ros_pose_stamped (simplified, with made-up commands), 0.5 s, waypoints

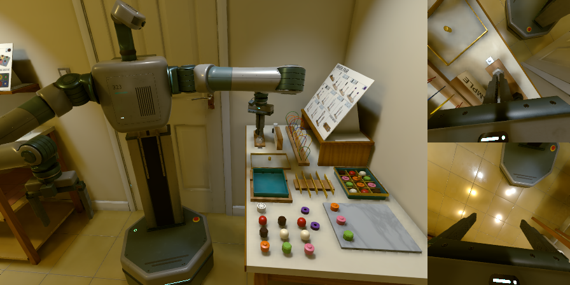R 465 -236 78, 0 0 -100, 0 100 0, 128. L -2 605 68, 0 0 -100, -71 -70 0, 7. Base. Camera 1152 160 635, -88 14 -45, 18 98 -6
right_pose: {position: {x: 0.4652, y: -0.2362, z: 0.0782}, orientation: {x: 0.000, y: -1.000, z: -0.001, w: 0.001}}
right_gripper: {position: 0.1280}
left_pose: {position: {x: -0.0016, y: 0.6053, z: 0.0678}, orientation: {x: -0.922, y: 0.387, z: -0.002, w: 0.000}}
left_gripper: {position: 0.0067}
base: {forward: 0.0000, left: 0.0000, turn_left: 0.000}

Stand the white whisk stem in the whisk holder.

right_pose: {position: {x: 0.4654, y: -0.2364, z: 0.0780}, orientation: {x: 0.000, y: -1.000, z: -0.002, w: 0.000}}
left_pose: {position: {x: -0.0018, y: 0.6052, z: 0.0647}, orientation: {x: -0.922, y: 0.387, z: -0.002, w: 0.000}}
left_gripper: {position: 0.0197}
